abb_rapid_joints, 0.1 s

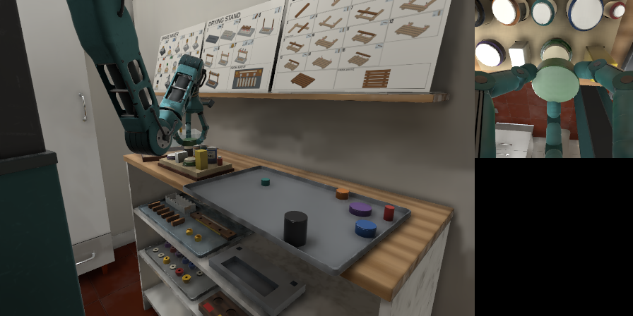R joints -11 13 125 27 -103 158, 429 125 120, -2 6 -100, -66 -75 -3, 48, tips 0 -30 151, 30 17 152, -29 17 152. Torso joints 714. Camera -217 -525 287, 79 55 -25, 57 -82 -1
MoveAbsJ [-10.8,13.4,125.1,26.8,-103.1,158.3], vmax, fine, tool0;
g_MoveTo 48.4;
Set_thumb [0.0,-30.1,151.3];
Set_index [29.8,17.2,151.6];
Set_middle [-28.6,16.5,151.7];
Set_torso [714.2];

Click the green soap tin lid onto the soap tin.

MoveAbsJ [-10.6,12.3,124.3,26.6,-100.9,157.9], vmax, fine, tool0;
g_MoveTo 33.8;
Set_thumb [0.0,-2.1,138.3];
Set_index [-7.5,-4.4,129.2];
Set_middle [8.4,-2.5,129.7];
